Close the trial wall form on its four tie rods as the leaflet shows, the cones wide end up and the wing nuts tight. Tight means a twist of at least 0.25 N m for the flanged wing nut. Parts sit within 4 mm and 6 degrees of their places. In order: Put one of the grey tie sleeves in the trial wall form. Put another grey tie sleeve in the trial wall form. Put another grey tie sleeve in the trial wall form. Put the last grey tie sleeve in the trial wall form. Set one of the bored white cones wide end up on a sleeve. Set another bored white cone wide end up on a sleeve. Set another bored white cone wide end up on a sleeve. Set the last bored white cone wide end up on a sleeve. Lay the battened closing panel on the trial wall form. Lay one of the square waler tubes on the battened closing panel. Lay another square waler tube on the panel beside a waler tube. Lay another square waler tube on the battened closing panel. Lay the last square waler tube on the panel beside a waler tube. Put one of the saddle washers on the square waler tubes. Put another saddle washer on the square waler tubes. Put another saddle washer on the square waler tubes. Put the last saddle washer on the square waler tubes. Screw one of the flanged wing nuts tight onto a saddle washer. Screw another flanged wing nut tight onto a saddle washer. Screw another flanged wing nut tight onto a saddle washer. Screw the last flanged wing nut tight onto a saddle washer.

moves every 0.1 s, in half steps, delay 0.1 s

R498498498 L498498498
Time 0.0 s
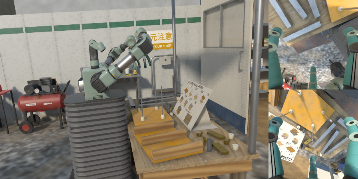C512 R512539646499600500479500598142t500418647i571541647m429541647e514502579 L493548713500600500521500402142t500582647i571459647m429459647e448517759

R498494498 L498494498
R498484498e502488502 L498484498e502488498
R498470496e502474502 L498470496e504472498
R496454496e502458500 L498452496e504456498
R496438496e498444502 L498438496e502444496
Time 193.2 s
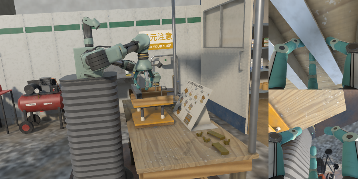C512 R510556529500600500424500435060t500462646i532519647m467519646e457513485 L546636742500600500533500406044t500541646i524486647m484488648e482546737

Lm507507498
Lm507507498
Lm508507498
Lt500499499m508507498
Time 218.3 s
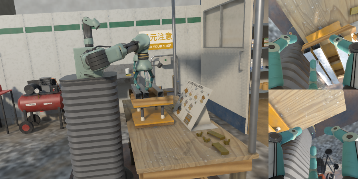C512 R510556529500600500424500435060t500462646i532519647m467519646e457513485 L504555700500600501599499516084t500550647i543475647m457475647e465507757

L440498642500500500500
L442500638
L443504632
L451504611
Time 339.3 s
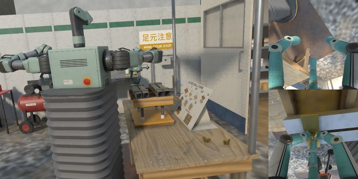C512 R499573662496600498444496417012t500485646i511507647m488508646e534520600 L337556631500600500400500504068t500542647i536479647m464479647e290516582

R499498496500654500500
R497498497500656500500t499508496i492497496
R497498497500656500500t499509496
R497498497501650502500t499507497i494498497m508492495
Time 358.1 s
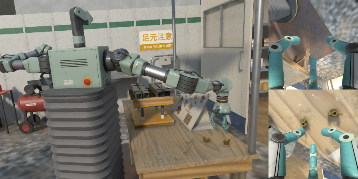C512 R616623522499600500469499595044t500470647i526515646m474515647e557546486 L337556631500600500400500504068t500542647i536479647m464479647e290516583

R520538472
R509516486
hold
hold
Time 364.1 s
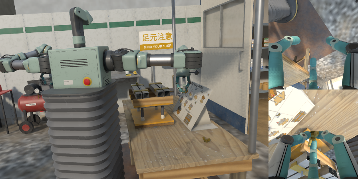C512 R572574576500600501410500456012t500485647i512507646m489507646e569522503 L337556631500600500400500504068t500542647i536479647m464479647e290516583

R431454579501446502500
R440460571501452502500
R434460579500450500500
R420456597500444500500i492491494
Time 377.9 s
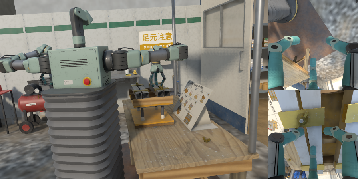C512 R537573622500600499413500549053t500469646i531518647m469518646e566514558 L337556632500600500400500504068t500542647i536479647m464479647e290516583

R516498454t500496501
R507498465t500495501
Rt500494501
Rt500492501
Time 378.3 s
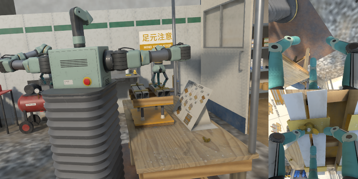C512 R540572617500600500413500549053t500469646i531518647m469518646e568515552 L337556631500600500400500504068t500542647i536479647m464479647e290516582

Rt500492501
hold
Rt500495501
hold
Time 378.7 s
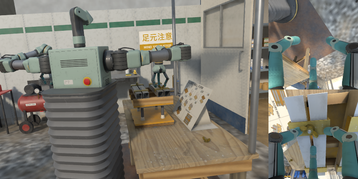C512 R540573616500600500413500549057t500463646i531518647m469518646e568515551 L337556631500600500400500504068t500542647i536479647m464479647e290516582

R496498490
R494498484
R489498478
R486498475t500498501
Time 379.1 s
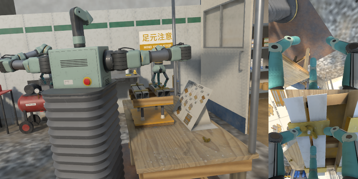C512 R540572615500600500413500549057t500463647i531518647m469518646e568515550 L337556631500600500400500504068t500542647i536479647m464479647e290516582

R486498478
hold
Rt500499500
hold
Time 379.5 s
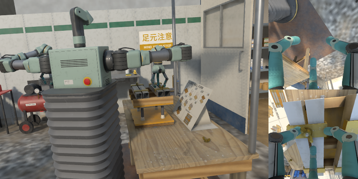C512 R539572613500600501412500548057t500462647i531518647m469518646e569515549 L337556632500600500400500504068t500542647i536479647m464479647e290516582

hold
R489500488t500500499
R484500485
R480498483t500501500
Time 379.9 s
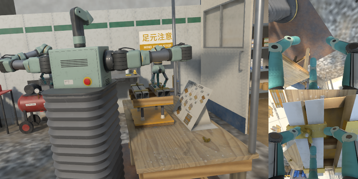C512 R539572613500600500412500548057t500462647i531518647m469518646e569515549 L337556631500600500400500504068t500542647i536479647m464479647e290516582

R478498484
R480498486t500502500
Rt500503500
Rt500505499
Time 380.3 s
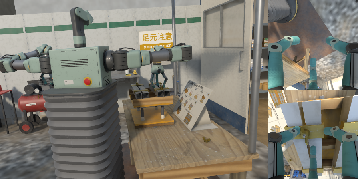C512 R537572613501600501412500548059t500460647i531518647m469518646e569515549 L338556632500600500400500504068t500542647i536479647m464479647e290516582

Rt500506499
Rt500507499
Rt500508499
hold
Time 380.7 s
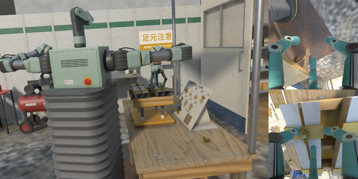C512 R537572612501600501412500548058t500461647i531518647m469518646e569515549 L338556631500600500400500504068t500542647i536479647m464479647e290516582

R488498492t500508498
R482498492
R476498494t500508498
R473498494
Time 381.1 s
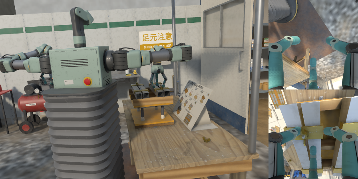C512 R537573612501600500412500548058t500462647i531518647m469518646e569515549 L338556631500600500400500504068t500542647i536479647m464479647e290516582

R473498494t500509498
Rt500511498
Rt500513498
hold
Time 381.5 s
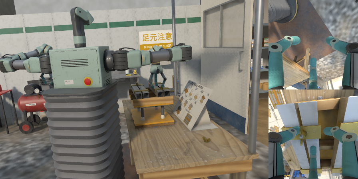C512 R535573612501600500412501548059t500459647i531518647m469518646e569515550 L338556631500600500400500504068t500542647i536479647m464479647e290516582

Rt500515497
Rt500516497
R483498493t500517496
R479498497t500518496
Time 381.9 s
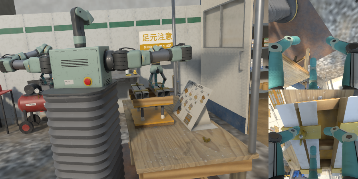C512 R535573612501600500412501548059t500459647i531518647m469518646e569515550 L338556631500600500400500504068t500542647i536479647m464479647e290516582

R472498501t500518496
R470498502t500519495
R472498501t500520495
Rt500522494
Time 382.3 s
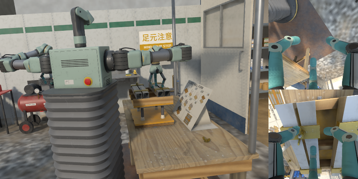C512 R534573612501600500413501549060t500458647i531518647m469518646e568515551 L338556631500600500400500504068t500542647i536479647m464479647e290516582

Rt500523494
Rt500524494
Rt500525493
Rt500526493
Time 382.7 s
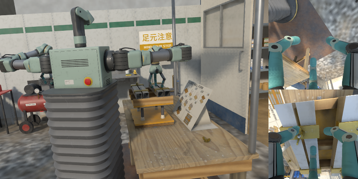C512 R534573612501600500413501549060t500458647i531518647m469518646e568515552 L338556631500600500400500504068t500542647i536479647m464479647e290516582

R485498498t500527492
R496498495t500528492
R506494495t500529491
R515490492t500528491
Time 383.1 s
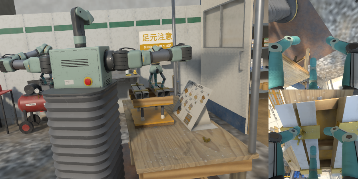C512 R535573612501600500413501549058t500462647i531518647m469518646e568515551 L338556631500600500400500504068t500542647i536479647m464479647e290516582

R512468495
R506440498
R498422501t500517493
R493422501t500511495
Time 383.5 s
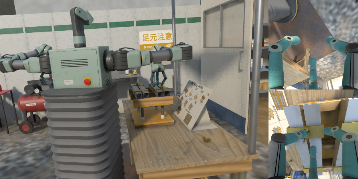C512 R537568611500600500413500549044t500482641i531518647m469518646e569514549 L337556631500600500400500504068t500542647i536479647m464479647e289516582

R497446500t500485505
Rt500479507
R503486497t500482506
hold
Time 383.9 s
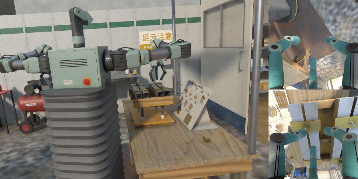C512 R537560612500600500413500549052t500470645i531518647m469518646e568511549 L337556631500600500400500504068t500542647i536479647m464479647e290516582

R500496497
hold
Rt500499500
hold
Re500514506
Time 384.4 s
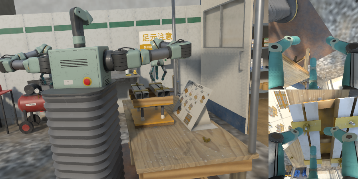C512 R537560612500600500413500549056t500465647i531518647m469518646e568510549 L337556631500600500400500504068t500542647i536479647m464479647e290516583

Re501530507
Re501542510
Re499542514
Re496542514 Le500500503
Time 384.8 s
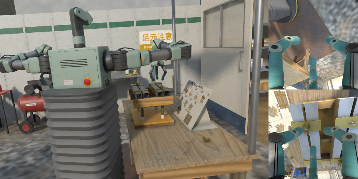C512 R537560612500600500413500549056t500464647i531518647m469518646e568513550 L337556631500600500400500504068t500542647i536479647m464479647e290516583

Re495542515
Re493544517
Re493544517
Re492544518
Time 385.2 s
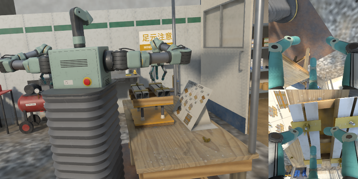C512 R537560612500600500413500549056t500464647i531518647m469518646e568520552 L337556631500600500400500504068t500542647i536479647m464479647e290516583

hold
hold
hold
hold
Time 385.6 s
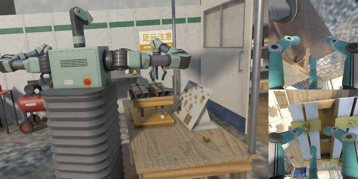C512 R537560612500600500413500549056t500464647i531518647m469518646e567525553 L337556631500600500400500504068t500542647i536479647m464479647e290516582

hold
R508490485t500505500i496497500m504498500
R519486470500498500500
R541494440500490500500t500505500i496498500
R558510415500482500500t500501500i499500500m501500500
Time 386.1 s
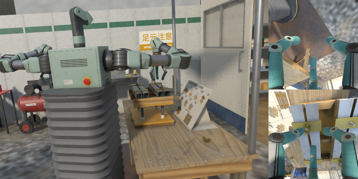C512 R538559610500600499413500549050t500468647i528516647m471517646e568525552 L337556631500600500400500504068t500542647i536479647m464479647e290516582

R575538389500472500500t500505499i494497499m505497499
R585558375500464500500t500501500i499499500m502499500
R585572372500458500500t500504499i496498499m503498499
R580574379500456500500t500498501i501501501m499500501
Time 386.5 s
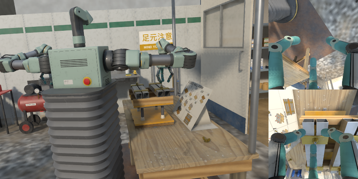C512 R548563596500600499407500538041t500472646i524514646m475515646e571523532 L337556631500600500400500504068t500542647i536479647m464479647e290516582

R568566395500458500500
R557558413502464499500
R549552425502466499500t500499500i501500500e482454425
R546552431502468499500
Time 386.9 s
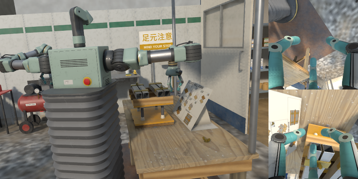C512 R560575579500600499401500516044t500470647i525515647m474515647e570512510 L337556631500600500400500504068t500542647i536479647m464479647e290516583

R544550435501470502500
R543548436500472500500
R540546439500472500500
R538546440500472500500
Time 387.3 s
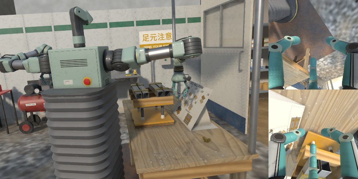C512 R567583569500600500400500500044t500470647i526515647m474515647e567506500 L337556631500600500400500504068t500542647i536479647m464479647e290516583

R538548440500472500500
R540550439500472500500
R544558432502468499500
R550566424502466499500
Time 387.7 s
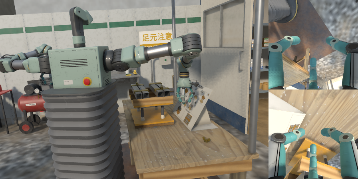C512 R573591560499600500401499484044t500470647i526515647m474515647e565503496 L337556631500600500400500504068t500542647i536479647m464479647e290516583

R555576417502462499500
R558582412500460500500
R563596405500458500500
R568608401500456500500
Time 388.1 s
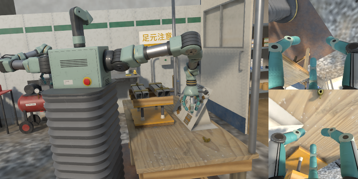C512 R581602548499600500406500466044t500470647i526515647m474515647e564502493 L337556631500600500400500504068t500542647i536479647m464479647e290516583

R566618402499458498500
R560618410500464497500e515554524
R544600432500474497500
R530574455500482497500
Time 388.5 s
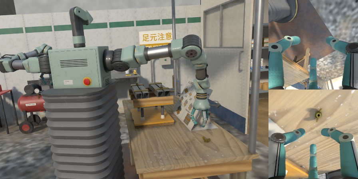C512 R591620533499600500416499446044t500470647i526515647m474515647e566507496 L337556631500600500400500504068t500542647i536479647m464479647e290516583

R514544477
hold
hold
hold
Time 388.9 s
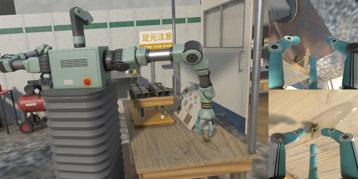C512 R595630528500600500421500439044t500470647i526515647m474515647e567513499 L337556631500600500400500504068t500542647i536479647m464479647e290516583

hold
R499502496500490500500
R498510494500482500500
R498526494500478500500
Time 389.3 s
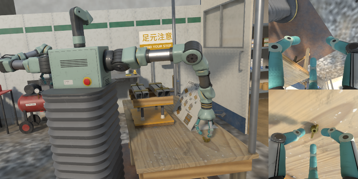C512 R595630528500600500422500438044t500470647i526515647m474515647e567513499 L337556631500600500400500504068t500542647i536479647m464479647e290516583

R499540496500480500500
R499544498
R500540497t500505500i496498500m504498500
R499526498t500506500i495497500
